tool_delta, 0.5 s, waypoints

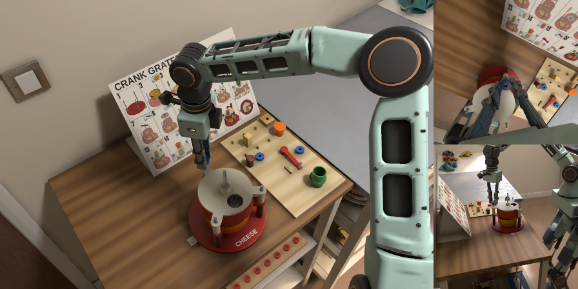R -68 706 549, 1 100 0, 24 0 97, 26. Base. Camera 889, -4 77 64, 100 5 0

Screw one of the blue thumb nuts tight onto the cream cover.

R500500507499500500495 B500500500
